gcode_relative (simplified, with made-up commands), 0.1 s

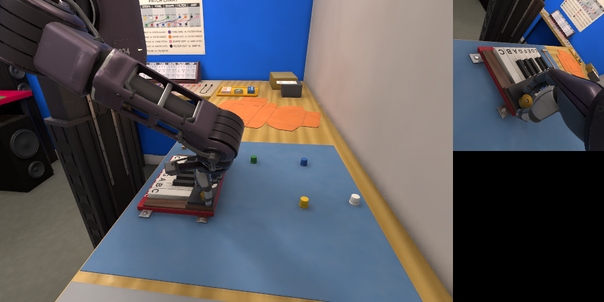R 444 -203 53, 0 0 -100, -65 76 0, 33, tips 13 16 105, 20 62 105, 5 62 105, -8 34 55, -18 33 50. Base. Camera 657 -571 374, -36 81 -46, 92 39 -2

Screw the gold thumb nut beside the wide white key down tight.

G91 G1 X0.0 Y0.0 Z0.0 A0.0 B0.0 C0.0 S20.8
M100 (index) 0.0 -4.0 0.0
